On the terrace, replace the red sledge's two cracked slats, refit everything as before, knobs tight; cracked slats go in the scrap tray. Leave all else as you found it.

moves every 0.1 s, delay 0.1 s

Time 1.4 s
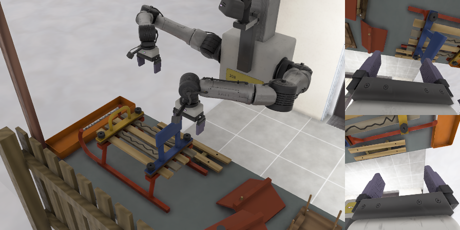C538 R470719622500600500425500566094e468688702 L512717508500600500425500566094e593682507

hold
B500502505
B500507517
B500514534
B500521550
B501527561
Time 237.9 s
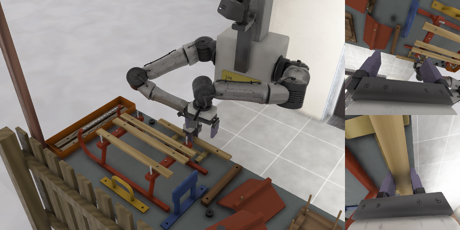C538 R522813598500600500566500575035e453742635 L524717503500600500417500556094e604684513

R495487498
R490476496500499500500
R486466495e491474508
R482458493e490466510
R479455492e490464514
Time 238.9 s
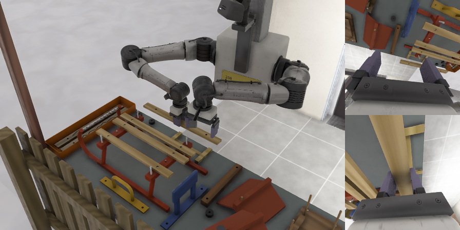C538 R504778591500600500566500575035e447718646 L524717503500600500417500556094e604684513

R468468477
R466478473
R463489469
R461500469
R459506470500501500500e501499493
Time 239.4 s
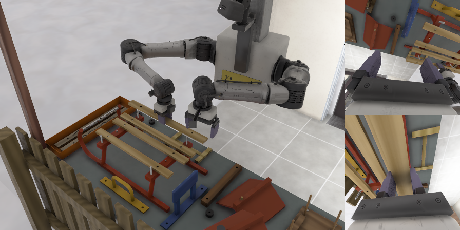C538 R486766578500600500565500576035e446711649 L524717503500600500417500556094e604684513

R459512472
R458515472
R462518472
R466521472
R475520476
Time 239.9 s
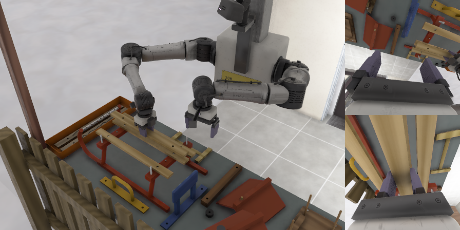C538 R464773563501600500566499575035e447713643 L524717503500600500417500556094e603684513

R483517482499499501500
R491511489
R497505496
R500501499
hold
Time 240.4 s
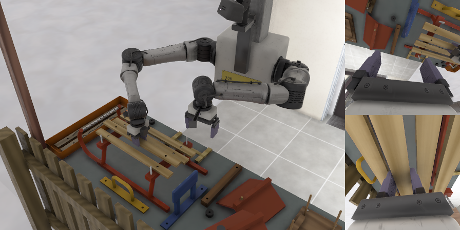C538 R458779557500600500565500576035e449717637 L524717503500600500417500556094e603684513

hold
R500500500
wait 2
R500503500
R500507500501501500500
R500509500
R500508500
R499507500
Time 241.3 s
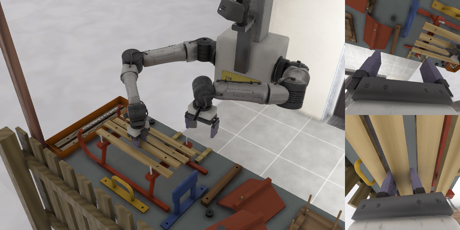C538 R458782557500600501566499575035e449718636 L524717503500600500417500556094e603684513

R499506500
hold
hold
hold
R500502500
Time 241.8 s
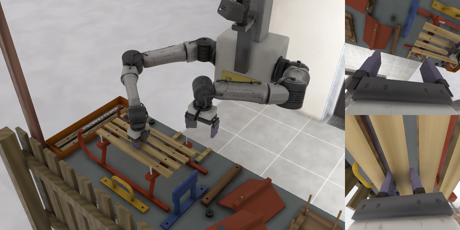C538 R458784557500600500566500575035e449719636 L524717503500600500417500556094e603684513

R500504500
R500504500
hold
hold
R500502500500500500510
R500502500500500500509
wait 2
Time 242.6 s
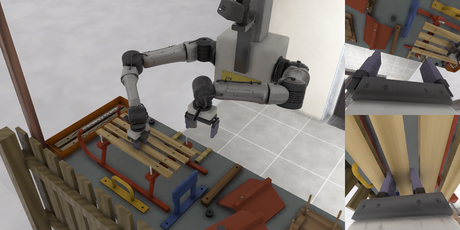C538 R458785557500600500566500575035e449720636 L524717503500600500417500556094e603684513

hold
hold
R500497500
R500493500
R500487500
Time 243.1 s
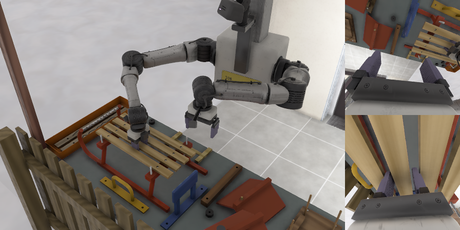C538 R458786557500600500566500575044e449720635 L524717503500600500417500556094e603684513

R500481500
R500479500e499487502
R500484500
R500491500
hold
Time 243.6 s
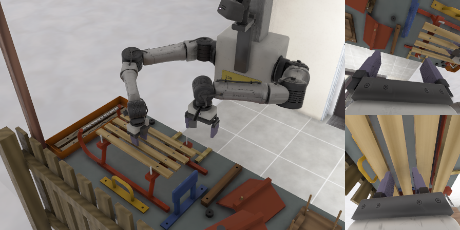C538 R458777557500600500566500575044e449715636 L523717503500600500417500556094e604684513

hold
hold
R499500501
R497500504500501500500 B500502502
R494500507 B500504504
R493500509500501500500 B501505507
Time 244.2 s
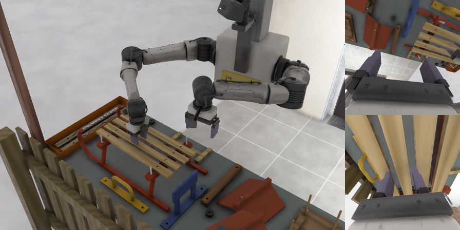C538 R457776557500600500566500575044e449715637 L524717502500600500417500555094e604684513

R491500512500502500500 B501507509
R486500516 B501509511
R485501520500502500500 B502511512
R484501522500503500500 B502512514
R482499523500504500500 B502513516
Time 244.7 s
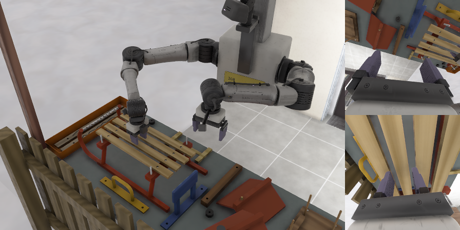C538 R457776557500600500566500575044e450715637 L532717498500600500415500553094e611684510

R481500527500504500500 B503514518
R479500529500504500500 B503515519
R478500529500504500500 B503515519
R478500531500504500500 B503516520
R477500532500504500500 B504516520
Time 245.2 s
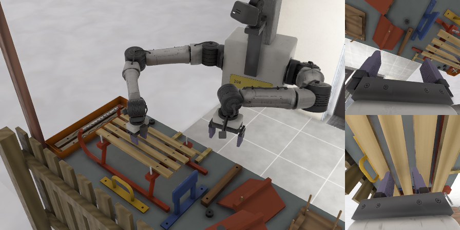C538 R458776557500600500567500575044e453715637 L546717488500600500412500547094e625684507

R478500532500504500500 B505516520
R478500531501504500500e498498531 B504516520
R478500531501503500500e499498529 B504516520
R480501531500503500500e500500529 B505515519
R481500528500504500500e501502529 B505514518
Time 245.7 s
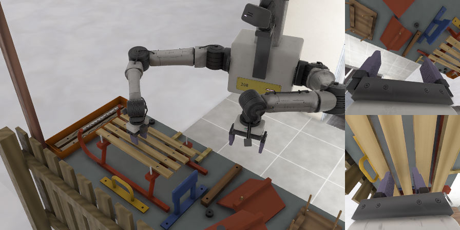C538 R458776557500600500566500575044e458715637 L563717479500600500409500540094e640684503

R482499526500504500500e500501526 B504513517
R484500525500503500500e501500524 B504512516
R486501523500502500500 B504511514
R487500519500502500500 B503510512
R489500515500502500500 B503508510
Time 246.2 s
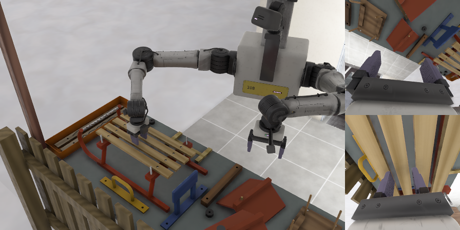C538 R458776557500600500566500575044e463716637 L577717472500600500406500535094e653684500

R491500513500502500500 B503506508
R493499509 B502504506
R496499506 B501502503
hold
R499500501
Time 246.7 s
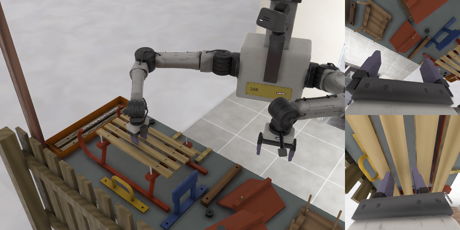C538 R458776556500600500566500575044e465716637 L584717468500600500405500532094e658684499

hold
hold
R501500500500501500508
R506499498500503500500
R514498495500507500500
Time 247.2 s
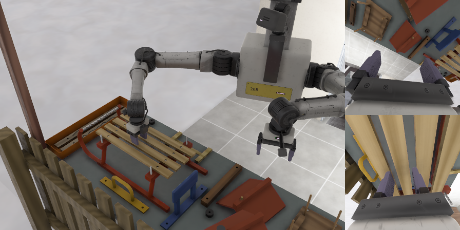C538 R458776557500600500566500575044e465716637 L583717468500600500405500532094e658684499

R528496490500513500500
R539494487500519500500
R548494485500522500500
R552495485500523500500
R554495485500523500500
